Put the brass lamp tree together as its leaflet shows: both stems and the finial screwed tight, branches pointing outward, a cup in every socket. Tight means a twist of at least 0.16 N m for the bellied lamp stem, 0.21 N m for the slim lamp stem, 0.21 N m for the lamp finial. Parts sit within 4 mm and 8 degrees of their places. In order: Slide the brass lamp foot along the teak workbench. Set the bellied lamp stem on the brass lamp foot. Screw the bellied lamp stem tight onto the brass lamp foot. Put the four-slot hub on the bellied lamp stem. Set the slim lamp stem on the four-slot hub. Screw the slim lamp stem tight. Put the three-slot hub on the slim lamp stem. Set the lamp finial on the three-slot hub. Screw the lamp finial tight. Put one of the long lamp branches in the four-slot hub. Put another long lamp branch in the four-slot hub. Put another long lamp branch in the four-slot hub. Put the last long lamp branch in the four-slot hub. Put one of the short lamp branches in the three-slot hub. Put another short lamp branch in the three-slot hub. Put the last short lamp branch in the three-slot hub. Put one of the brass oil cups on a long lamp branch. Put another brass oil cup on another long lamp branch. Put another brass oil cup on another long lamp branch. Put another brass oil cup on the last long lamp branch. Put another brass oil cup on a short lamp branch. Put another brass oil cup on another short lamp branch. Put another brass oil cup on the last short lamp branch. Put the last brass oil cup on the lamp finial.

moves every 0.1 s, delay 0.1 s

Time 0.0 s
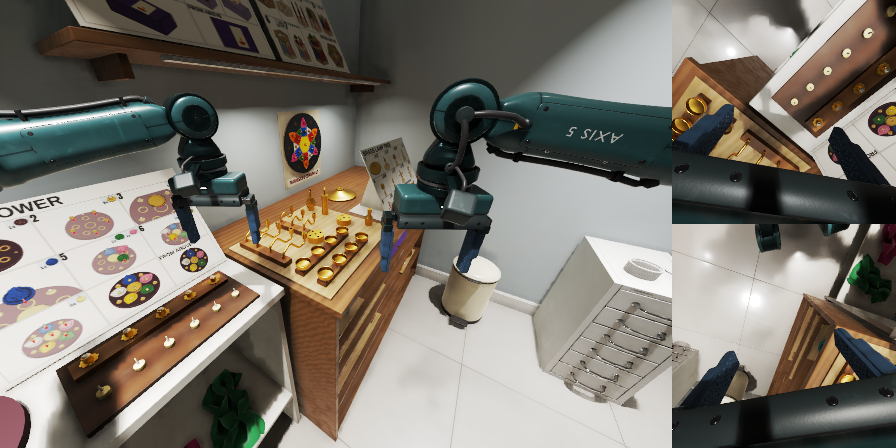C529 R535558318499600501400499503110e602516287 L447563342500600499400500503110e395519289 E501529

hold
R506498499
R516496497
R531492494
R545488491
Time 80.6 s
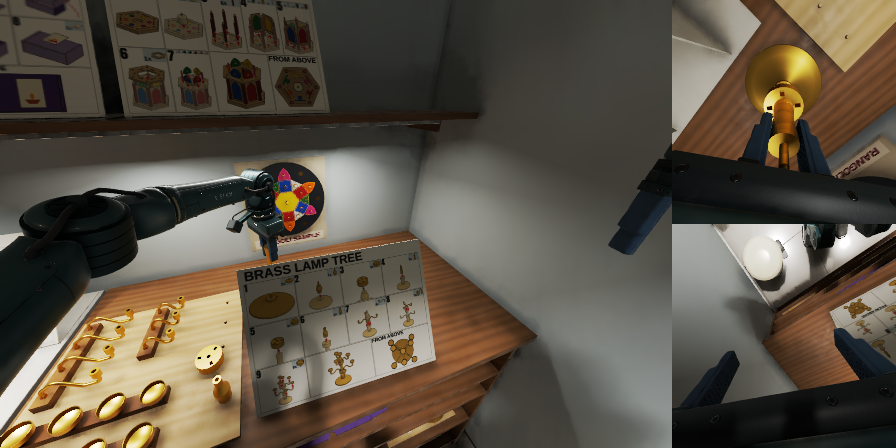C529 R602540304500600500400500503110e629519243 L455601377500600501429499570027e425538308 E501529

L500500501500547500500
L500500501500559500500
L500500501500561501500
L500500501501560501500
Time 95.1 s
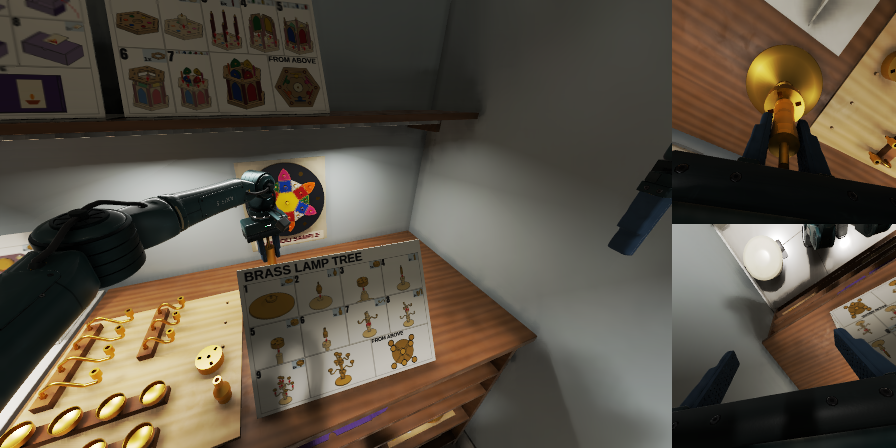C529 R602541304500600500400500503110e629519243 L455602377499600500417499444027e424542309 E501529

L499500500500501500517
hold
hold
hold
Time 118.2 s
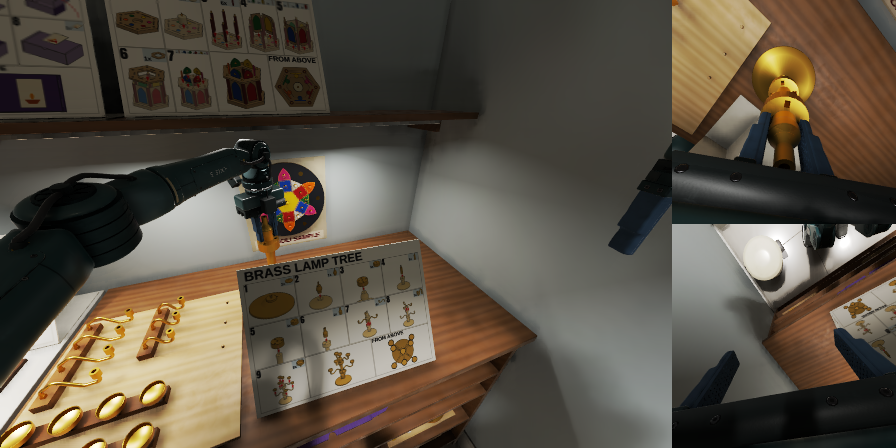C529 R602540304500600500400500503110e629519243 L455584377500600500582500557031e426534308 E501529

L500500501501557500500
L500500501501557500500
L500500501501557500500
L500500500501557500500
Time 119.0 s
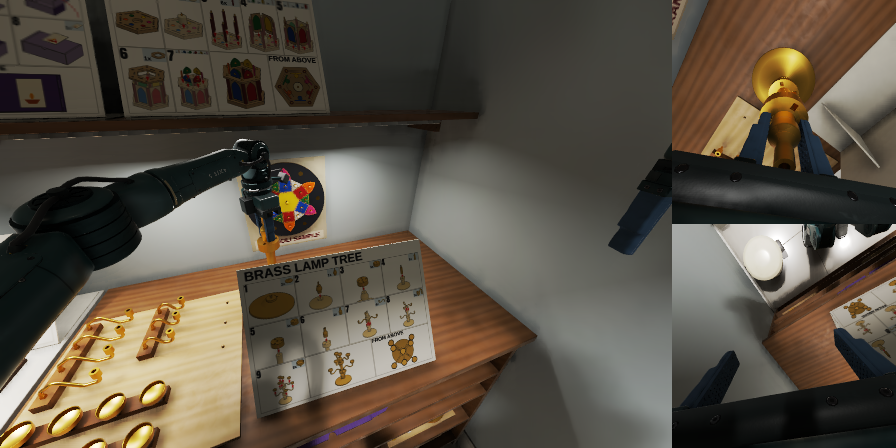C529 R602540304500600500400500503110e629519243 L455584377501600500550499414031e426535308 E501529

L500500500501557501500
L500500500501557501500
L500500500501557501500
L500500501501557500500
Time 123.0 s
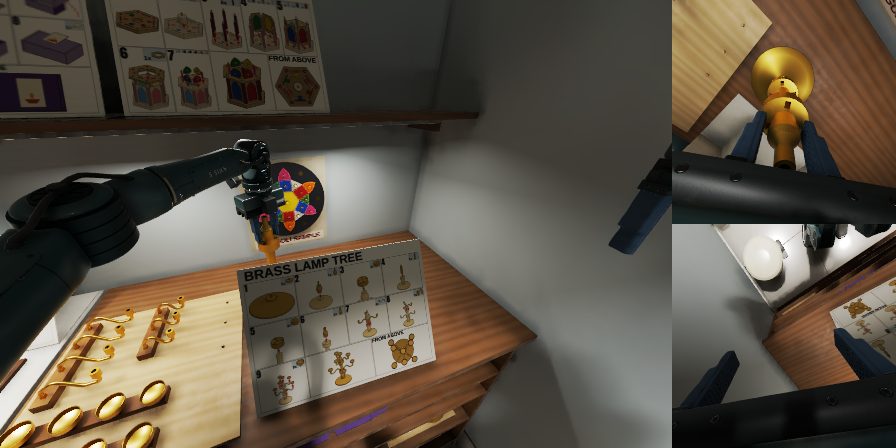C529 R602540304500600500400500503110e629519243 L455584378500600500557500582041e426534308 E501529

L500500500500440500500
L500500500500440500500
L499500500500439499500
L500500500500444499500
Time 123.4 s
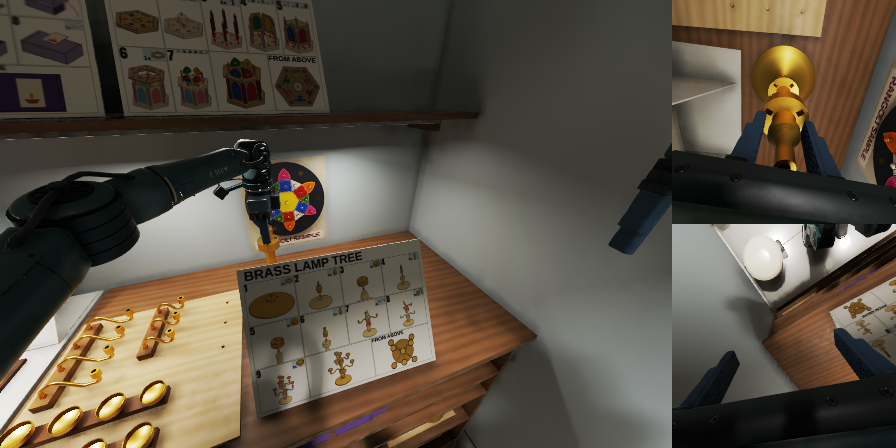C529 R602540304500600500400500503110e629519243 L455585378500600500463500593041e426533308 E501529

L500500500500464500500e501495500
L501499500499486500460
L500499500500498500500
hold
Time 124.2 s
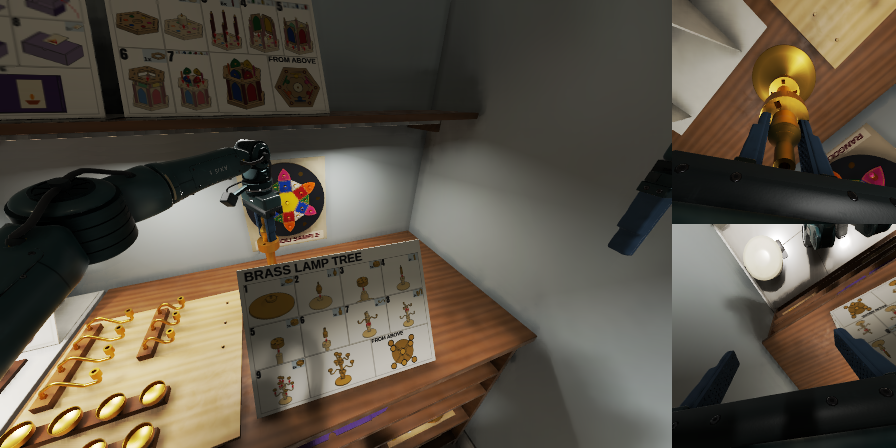C529 R602541304500600500400500503110e629519243 L455585378500600500428500570031e426532308 E501529

L499501500500558501500
L499501500500561501500
L499501500501560501500
L499501500501561501500
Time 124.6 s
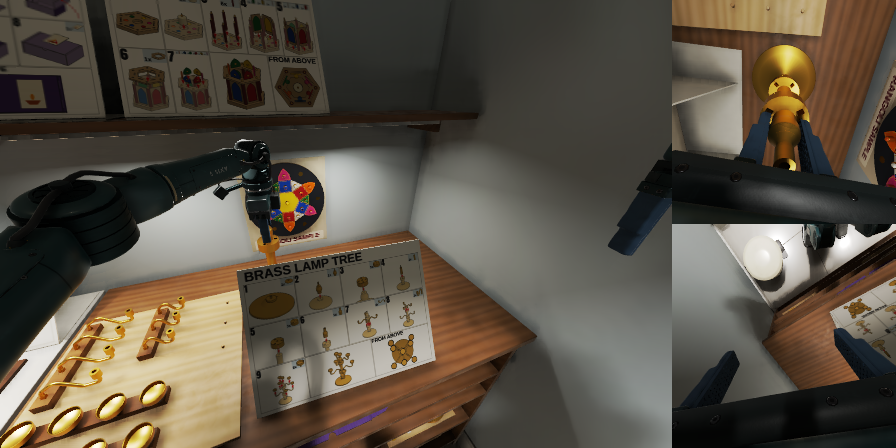C529 R602541304500600500400500503110e629519243 L455585378500600500495500600031e426533308 E501529

L499501501501560501500
L499501501501560501500
L499501501501561500500
L500501501501561500500
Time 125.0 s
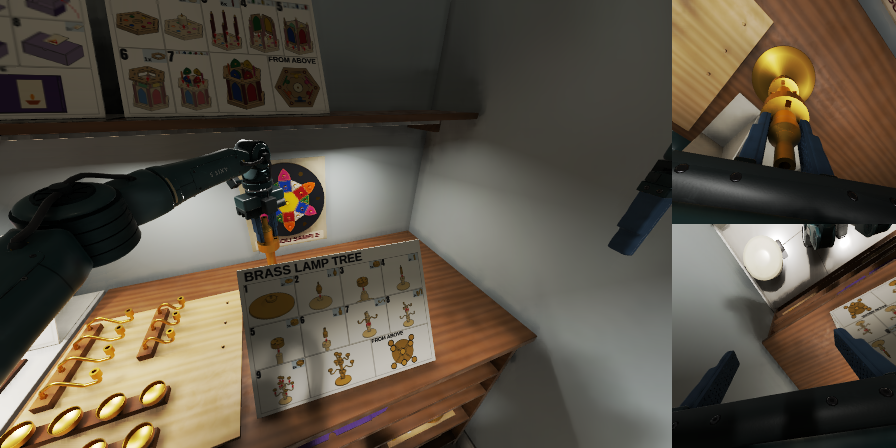C529 R602541304500600500400500503110e629519243 L455585377500600500573500568031e426534308 E501529

L500501501501561500500
L500501501501561500500
L500501501501562500500
L500501501501561501500
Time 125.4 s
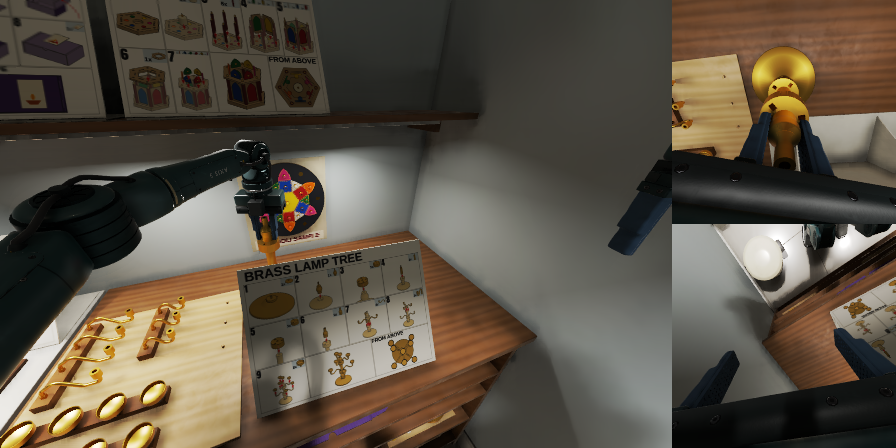C529 R602541304500600500400500503110e629519243 L455585377500600500597500476031e426535308 E501529

L500501501501561501500
L501501501501561501500
L501501501501560501500
L501501501501561501500
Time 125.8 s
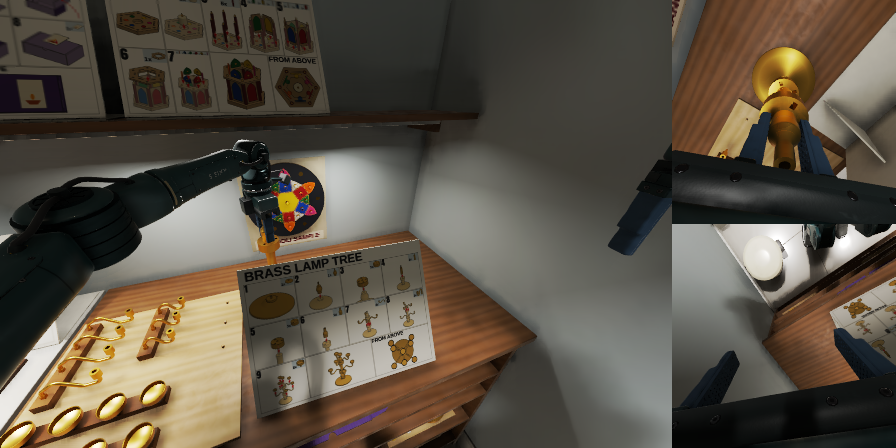C529 R602541304500600500400500503110e629519243 L455585377500600500543499410031e426535308 E501529

L501501501501561501500
L501501501501561501500
L501501500501561500500
L501501500501561500500
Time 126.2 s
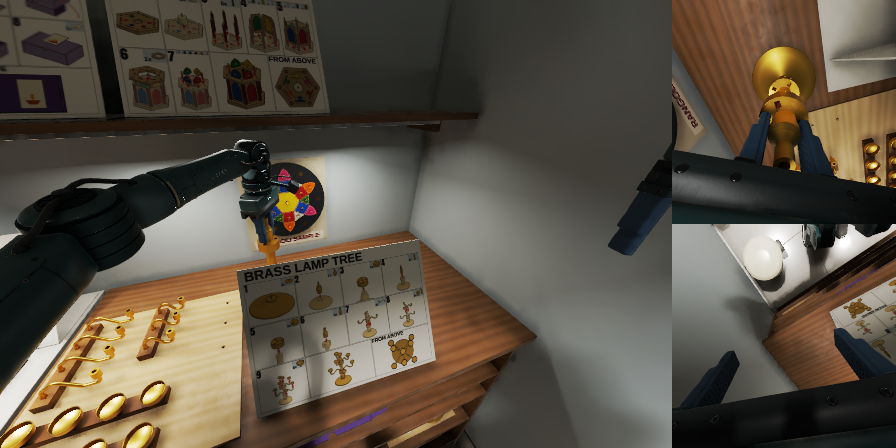C529 R602541304500600500400500503110e629519243 L455585378500600499469499405031e426536309 E501529

L501501500501560500500
L501501500501561500500
L501501500501562500500
L501501500501557500500
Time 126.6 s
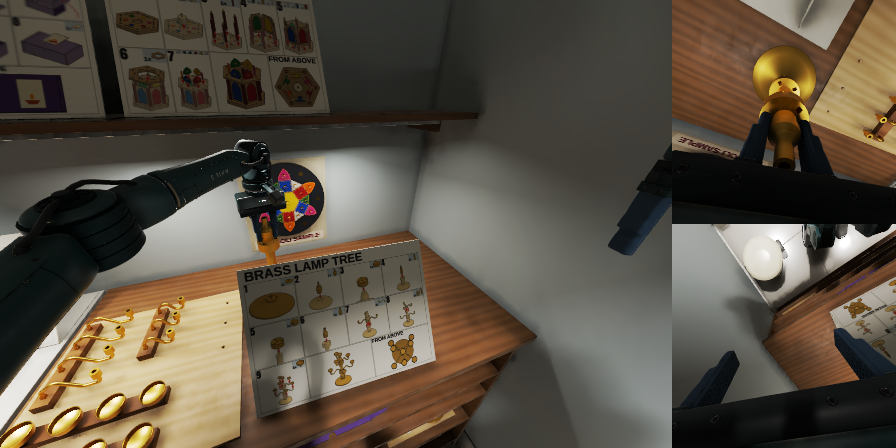C529 R602541304500600500400500503110e629519243 L455585378500600500407500462031e426536309 E501529

L501501499500536500500
L500501499500514500500
hold
hold
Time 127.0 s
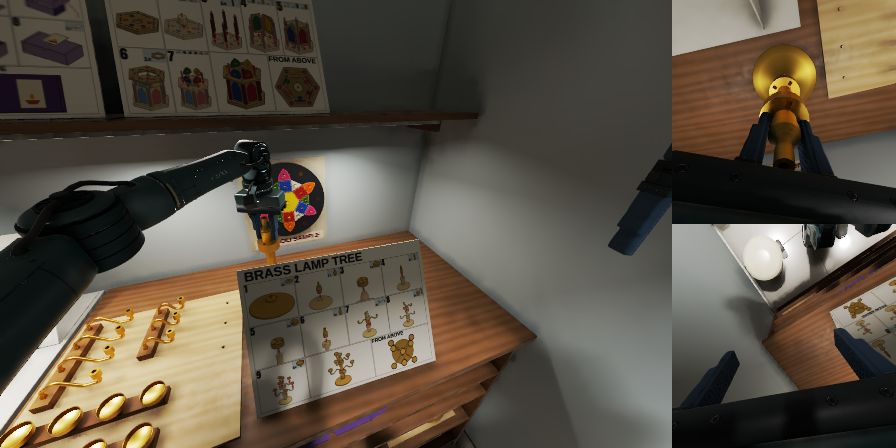C529 R602541304500600500400500503110e629519243 L455585378500600500401500516031e426536308 E501529

L500501499500500500510
hold
hold
L500499500500499500500
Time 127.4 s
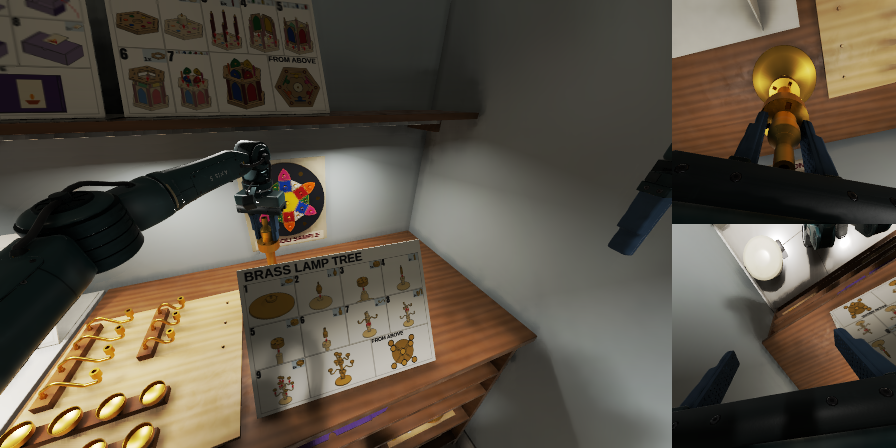C529 R602541304500600500400500503110e629519243 L455585377500600500401500517041e425537308 E501529

L500499501500495500500
L500500501500475500500
L501500500500454499500
L501500500500442499500
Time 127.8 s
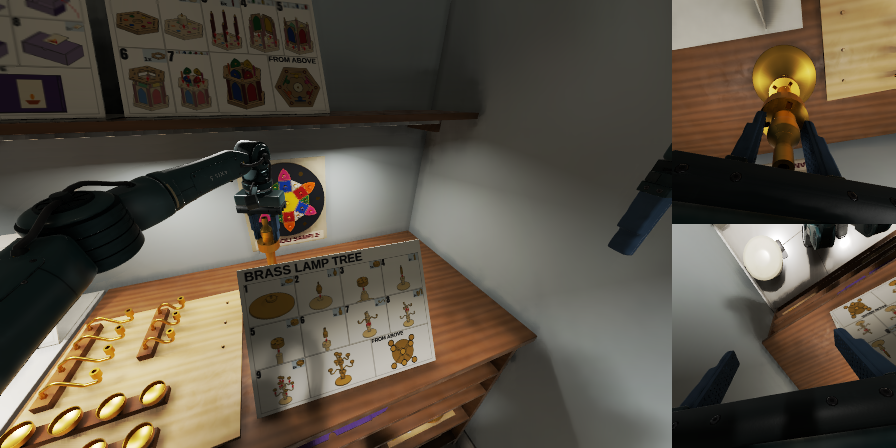C529 R602541304500600500400500503110e629519243 L455585378500600500400500493041e426536308 E501529

L500500500499440499500
L500500500499440499500e501496499
L500500500500439500500
L499499500500439500500
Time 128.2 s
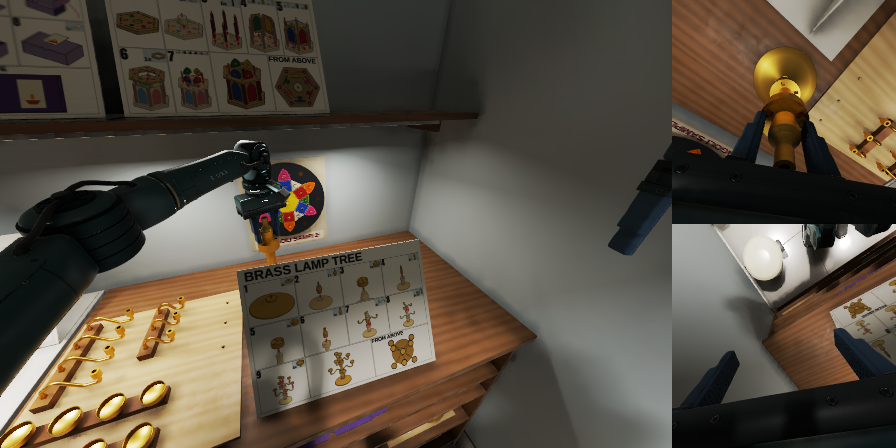C529 R602541304500600500400500503110e629519243 L455585378500600500432500427041e426536308 E501529

L500500500500440499500
L500500500500439499500
L500500500500439500500
L500500500500440500500
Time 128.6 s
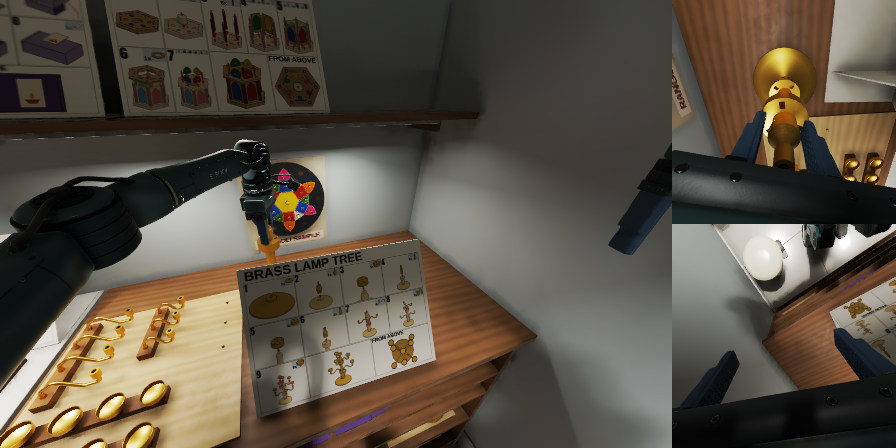C529 R602540304500600500400500503110e629519243 L455585378500600500513500401041e426535308 E501529

L500500500500440499500
L500500500500440499500
L500500500499439499500
L500500500499439499500
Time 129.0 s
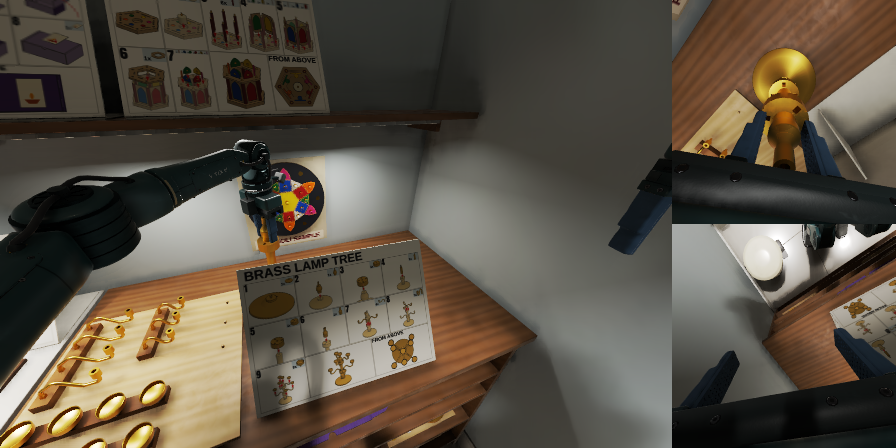C529 R602540304500600500400500503110e629519243 L455585378500600500590500455041e426535308 E501529

L500500500500439500500
L500500500500439500500
L500500500500440500500
L500500500500439499500
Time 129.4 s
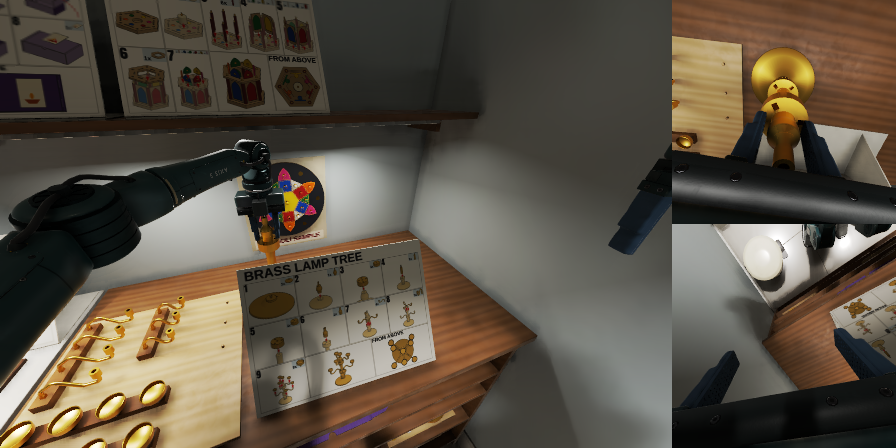C529 R602540304500600500400500503110e629519243 L455585378500600500595500530041e426534308 E501529

L500500500500439499500
L500500500499439499500
L500500500499439500500
L500500500499440500500e502495499
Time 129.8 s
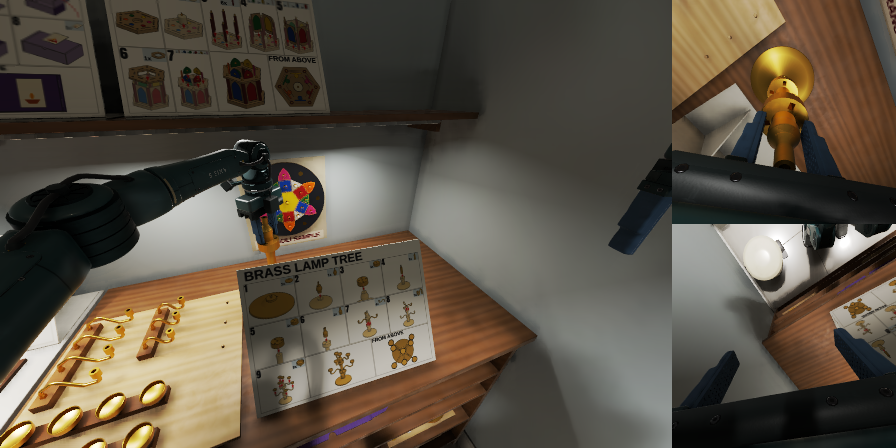C529 R602540304500600500400500503110e629519243 L455585378500600500537500593041e426534308 E501529

L500500500500439500500
L500500500500440499500
L500500500500444499500
L499500500500464500500
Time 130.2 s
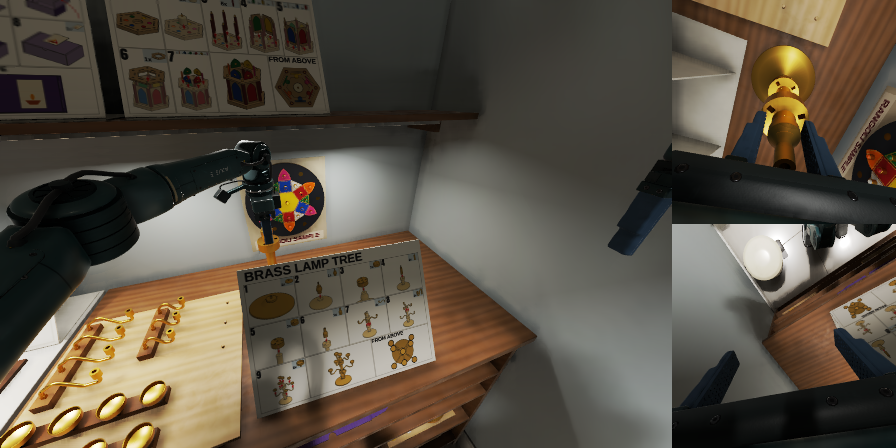C529 R602541304500600500400500503110e629519243 L455585378500600500445500583041e426533308 E501529

L500500500500485500460
hold
hold
hold
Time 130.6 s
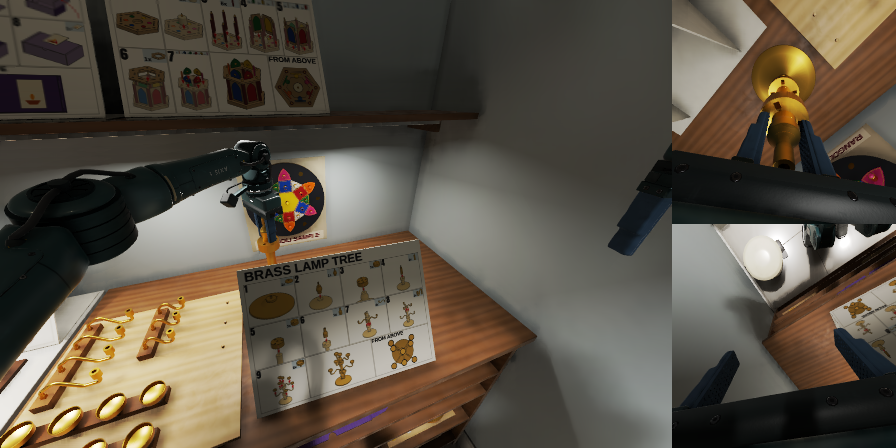C529 R602541304500600500400500503110e629520243 L455585378500600500427500569031e426533308 E501529

L500500500500504500500
L500500500500524500500
L500500500500547500500
L500500500500558501500
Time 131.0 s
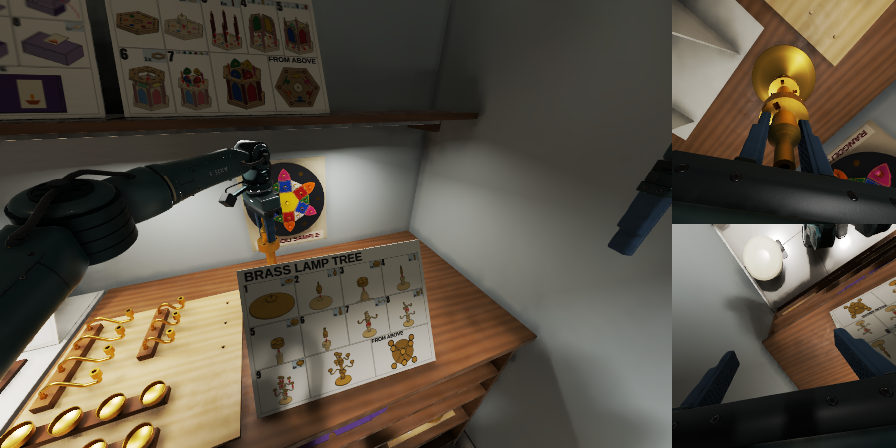C529 R602541304500600500400500503110e629520243 L455585378500600500437500578031e426533308 E501529

L500500500500560501500
L500500500500561501500
L500500500501561501500
L500500500501561501500
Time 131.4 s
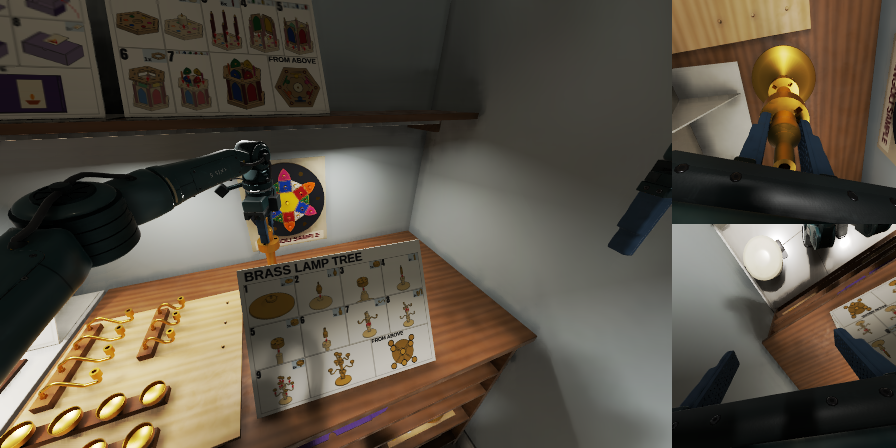C529 R602541304500600500400500503110e629519243 L455585377500600500528500596031e426534308 E501529

L500500501501561500500
L500500501501561500500
L500500501501561500500
L500500501501561500500
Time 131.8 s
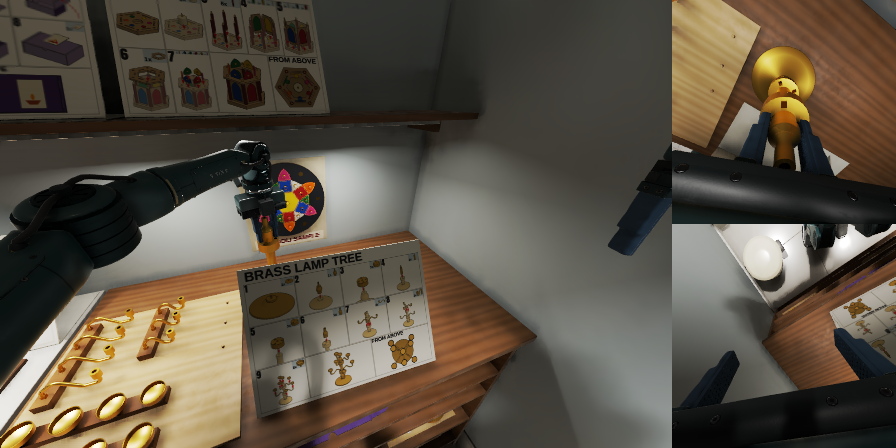C529 R602541304500600500400500503110e629519243 L455585377500600500592500540031e426535308 E501529

L500500501501561500500
L500500501501561500500
L500500501501561501500
L500500501501561501500
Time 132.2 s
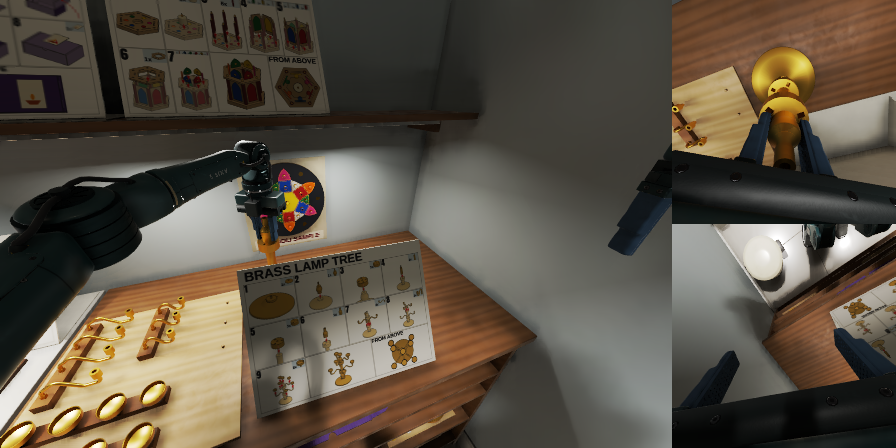C529 R602541304500600500400500503110e629519243 L455585377500600500594500465031e426535308 E501529

L500500501501561501500
L500500501501561501500
L500500501501561501500
L501500501502560501500
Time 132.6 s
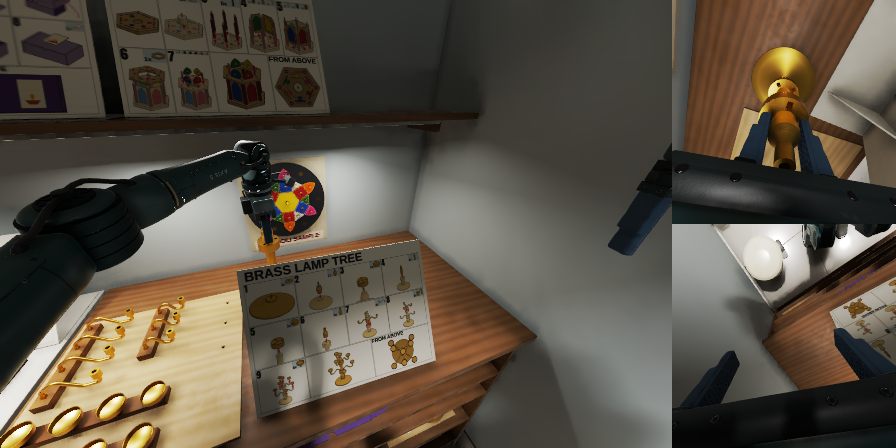C529 R602541304500600500400500503110e629519243 L455585377500600499523499403031e426536309 E501529

L501500501502561501500
L501500501501561500500
L501500500501561500500
L501500500501561500500
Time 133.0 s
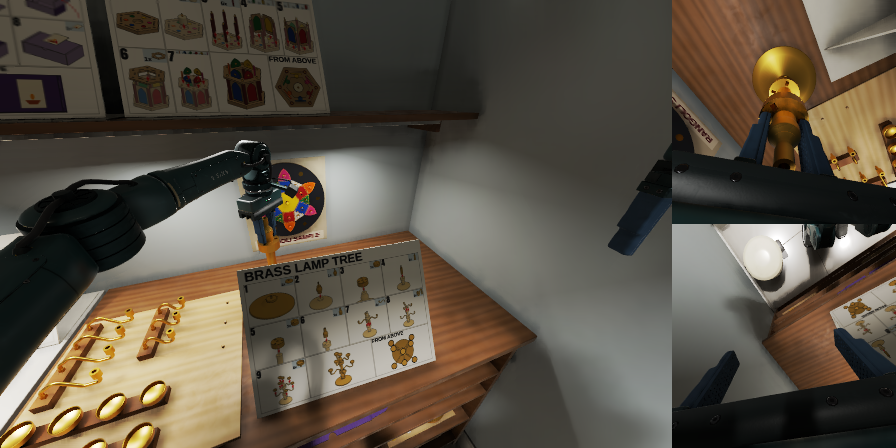C529 R602541304500600500400500503110e630519243 L455585378500600499449499414031e426536309 E501529

L501500500501561500500
L501500500501561500500
L500500500500557500500
L500500500500536500500
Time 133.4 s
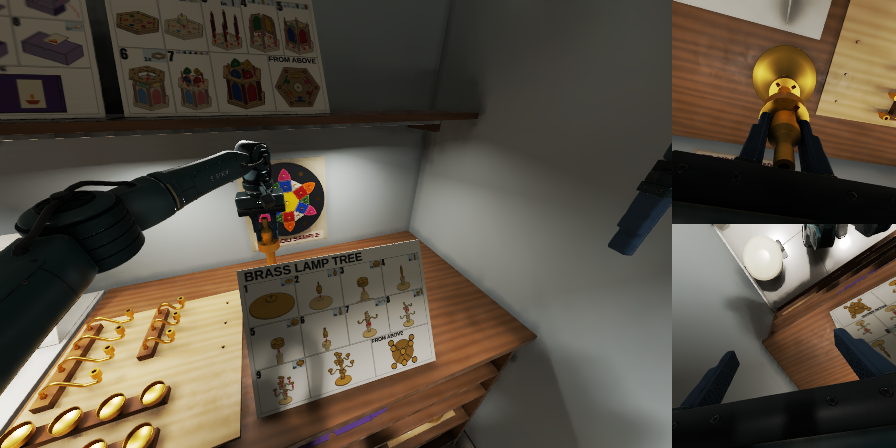C529 R602541304500600500400500503110e629519243 L455585378500600500400500495031e426537309 E501529

L500500500500514500500
hold
hold
L500500500500500500510
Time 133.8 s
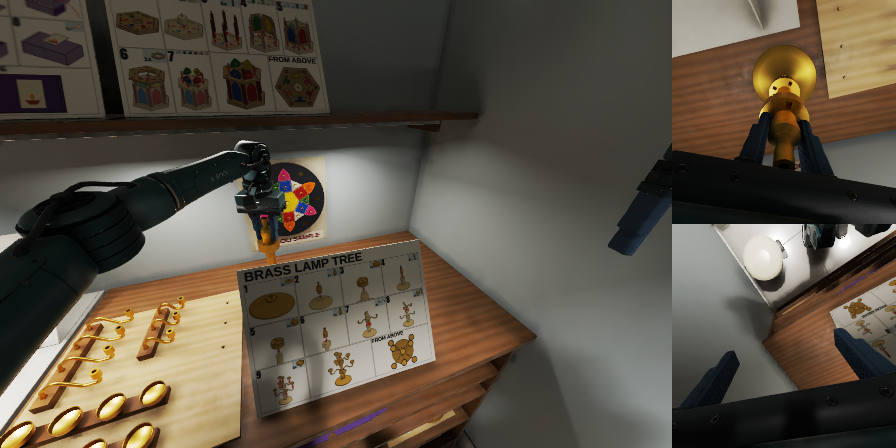C529 R602541304500600500400500503110e629519243 L455585378500600500401500517031e426537309 E501529

hold
hold
hold
L500500500500496500500
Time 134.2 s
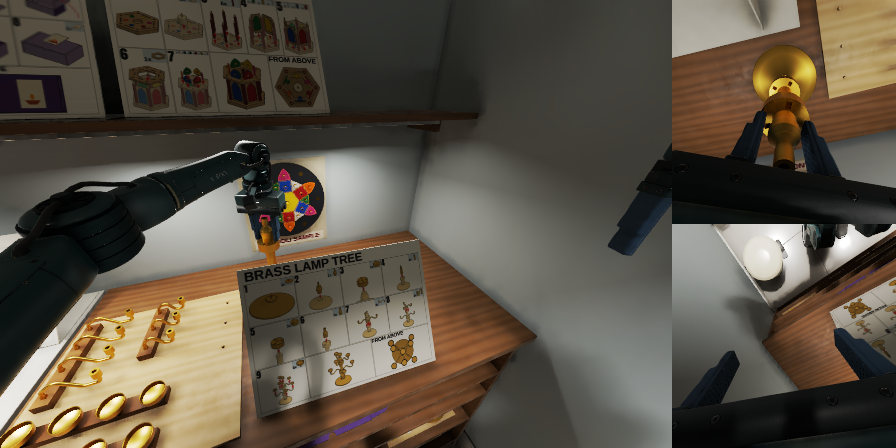C529 R602541304500600500400500503110e629519243 L455585378500600500401500517041e426537309 E501529

L500500500500477500500
L500500500500456500500
L500500500500445499500
L500500500500443499500
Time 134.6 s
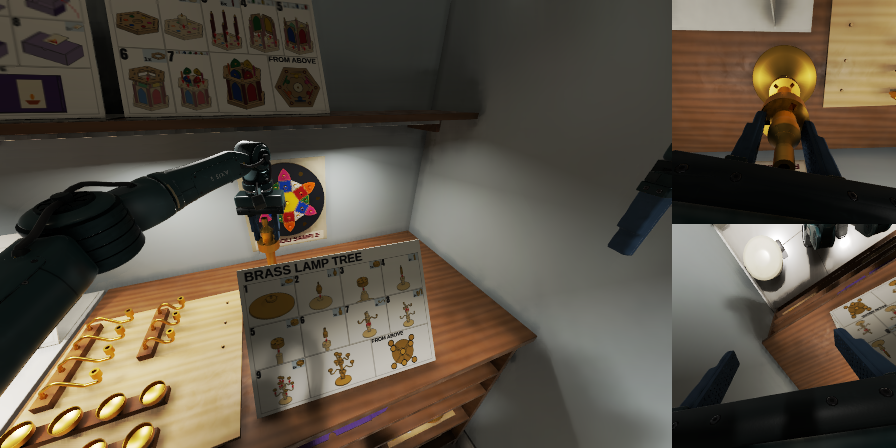C529 R602541304500600500400500503110e629519243 L455585378500600500401500485041e426537309 E501529

L500500500500443499500e500496500
L500500500499442500500
L500500500500442500500
L500500500500442499500
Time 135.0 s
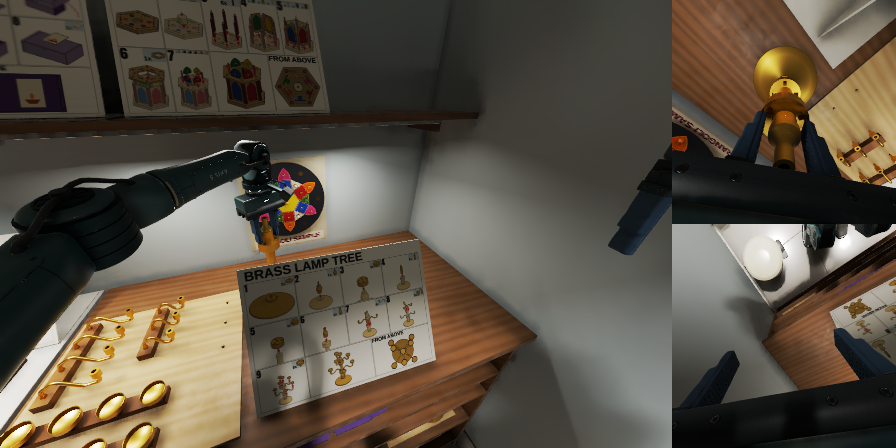C529 R602540304500600500400500503110e629519243 L455585378500600500453500412041e426535308 E501529

L499500500500442499500
L500500500500442499500
L500500500500443500500
L500500500500443500500
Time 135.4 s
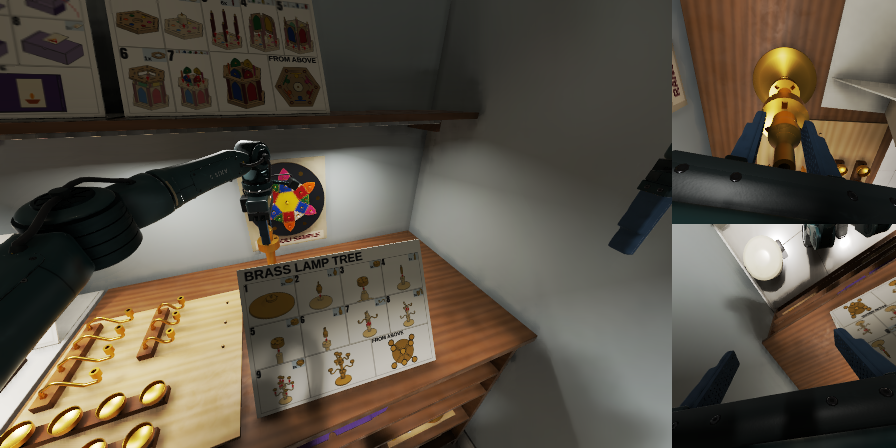C529 R602540304500600500400500503110e629519243 L455585378500600500525500403041e426535308 E501529

L500500500500443499500
L501500500500443499500
L500500500499442499500
L500500500499446500500
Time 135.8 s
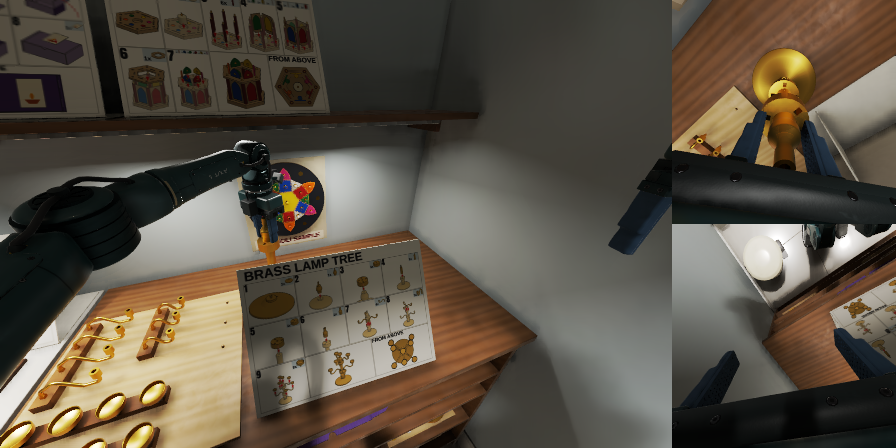C529 R602540304500600500400500503110e629519243 L455585378500600500592500462041e426535308 E501529

L500500500500465500500
L500500500500487500460
L499500500500498500500
hold
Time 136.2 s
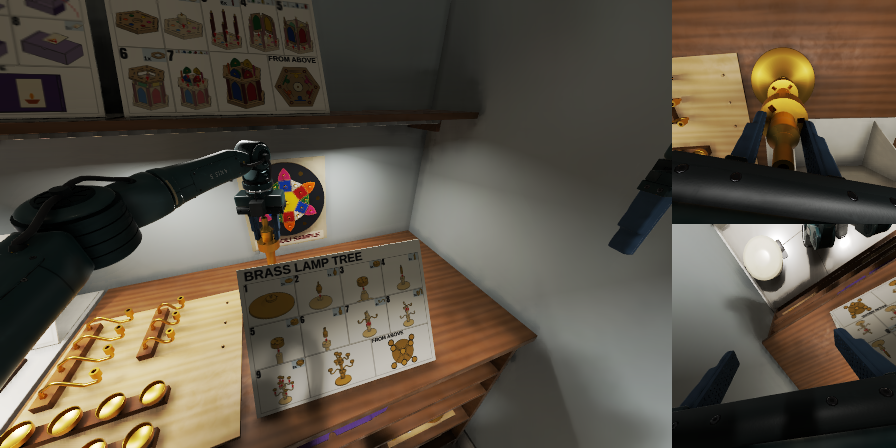C529 R602540304500600500400500503110e629519243 L455585378500600500600500502040e426535308 E501529

hold
L500500500500504500500
L500500500500521500500
L500500500500541500500
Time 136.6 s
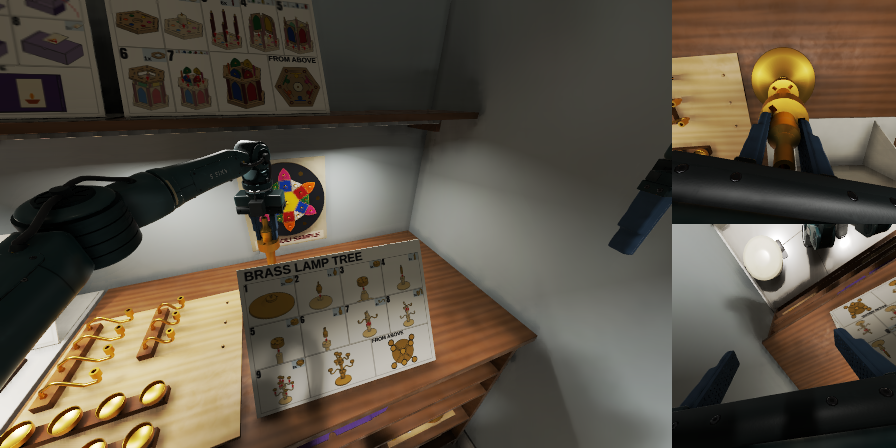C529 R602540304500600500400500503110e629519243 L455585378500600500600500497031e426535308 E501529

L500500500500551501500
L500500500501553501500
L500500500501553501500
L500500500501553501500
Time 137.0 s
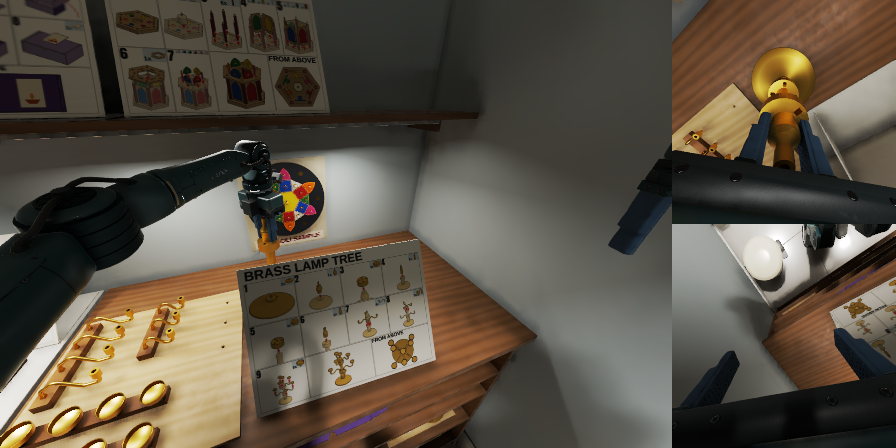C529 R602540304500600500400500503110e629519243 L455585378500600500574500432031e426535308 E501529

L500500500501554501500
L500500500501553501500
L500500500501553501500
L500500500501552501500
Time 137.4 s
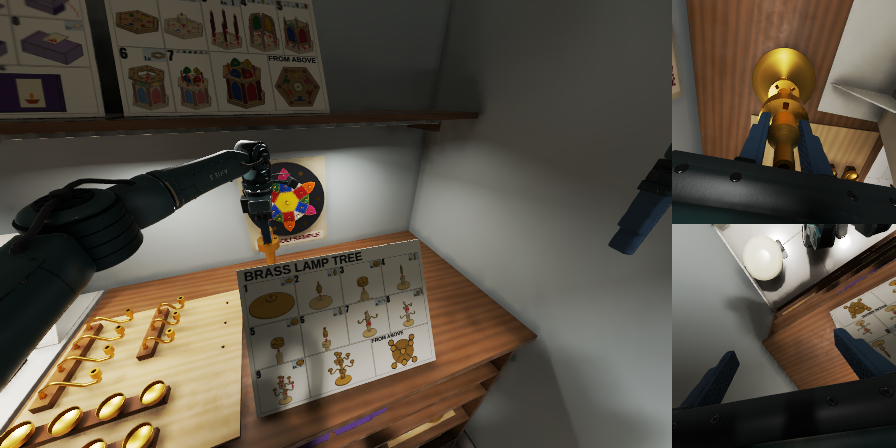C529 R602540304500600500400500503110e629519243 L455585377500600500515500401031e426536308 E501529

L500500501501544501500
L500500501501534500500
L500500500500530500500
L499500500500531500500
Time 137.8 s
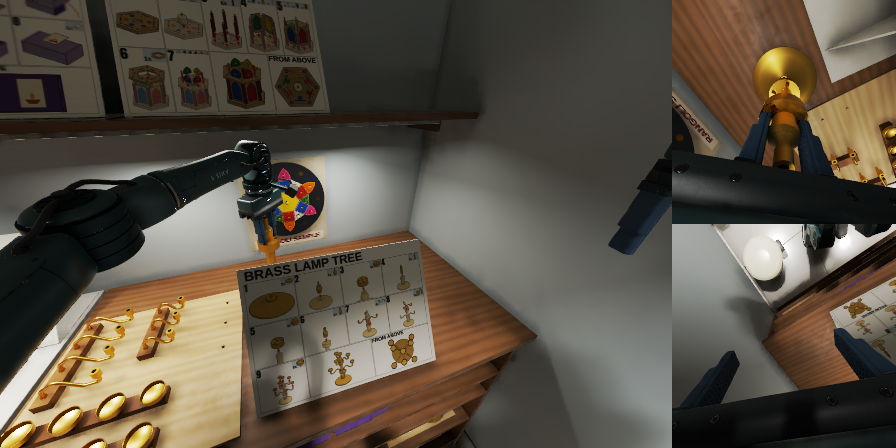C529 R602540304500600500400500503110e629519243 L455585378500600500455500411031e426536309 E501529

L500500500500531500500
L500500500501529500500
L500500500501519500500
hold
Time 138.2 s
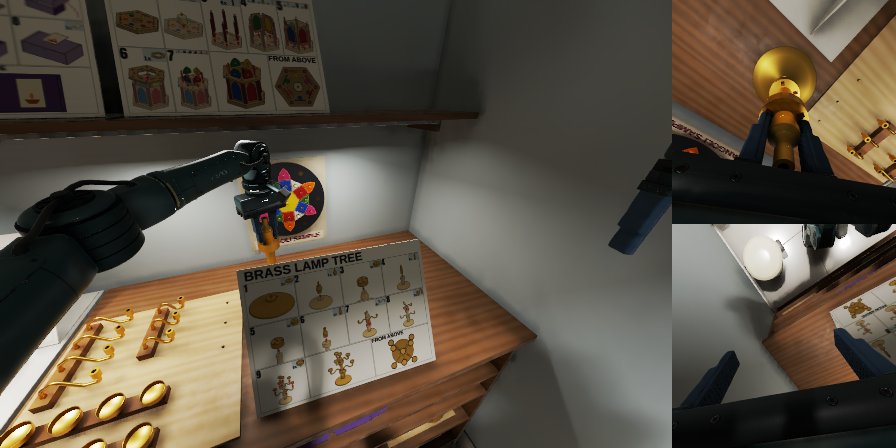C529 R602540304500600500400500503110e629519243 L455585378500600500423500436031e426536309 E501529

hold
hold
E509502
E532508
E562515
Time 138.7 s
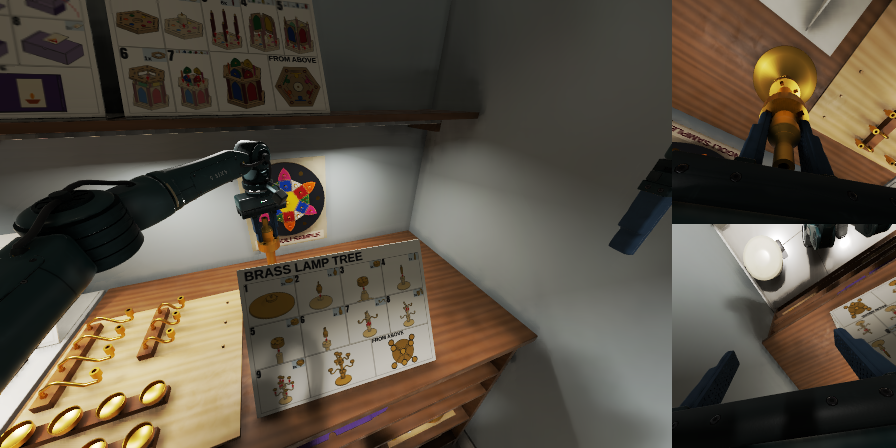C529 R603540304500600500400500503110e629519242 L455585378500600500419500442031e426536309 E501529

E584520
E585521
E564516
hold
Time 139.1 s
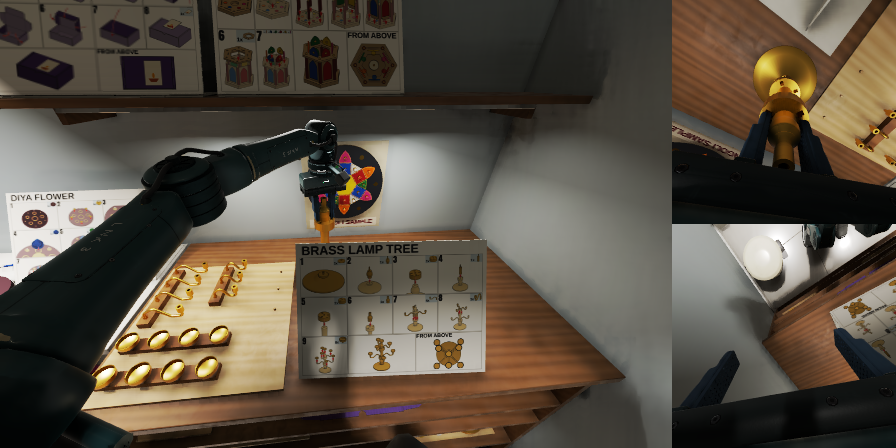C534 R622539267500600500406500535110e628517200 L506583385500600500404500471031e456534329 E520534

hold
hold
hold
hold
